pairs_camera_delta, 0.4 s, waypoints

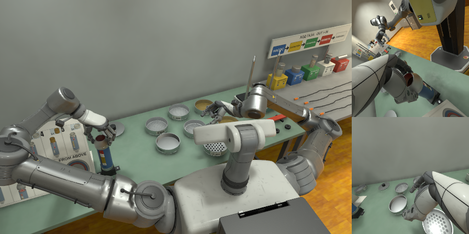R 133 11 1137, -73 60 32, -19 -63 76, 36, tips 13 15 134, 16 87 135, 7 47 80, -11 43 71. L -311 101 1062, -1 77 64, -100 1 -3, 51, tips 13 -18 134, 25 -85 135, 6 -85 135, -11 -44 68. Base. Camera 1711, 1 -77 -63

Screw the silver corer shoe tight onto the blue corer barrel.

R: position x=+1 y=+0 z=+0 rotation rx=+0.0 ry=-0.1 rz=+0.0 thumb thumb_x=+0 thumb_y=+0 thumb_z=+0 index index_x=+0 index_y=+0 index_z=+0 middle middle_x=+0 middle_y=+0 middle_z=+0 ring ring_x=+0 ring_y=+0 ring_z=+0 | L: position x=+0 y=+1 z=+0 rotation rx=-0.7 ry=+38.2 rz=+32.0 grip=-15 thumb thumb_x=+3 thumb_y=-36 thumb_z=-9 index index_x=-1 index_y=+20 index_z=-3 middle middle_x=+1 middle_y=+20 middle_z=-5 ring ring_x=+0 ring_y=-1 ring_z=-5 | base forward=+0 left=+0 turn_left=+0.0
